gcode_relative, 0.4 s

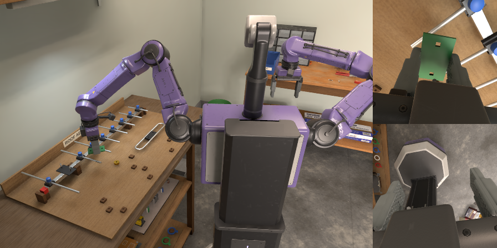R 381 -189 300, 0 0 -100, 0 -100 0, 94. L 171 620 124, 1 0 -100, 92 39 0, 39. Base. Camera -814 158 859, 85 6 -52, 7 -100 -1

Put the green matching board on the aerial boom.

T2 G91 G1 X-29.0 Y42.1 Z-0.1 A0.1 B0.2 C-16.3 S28.8
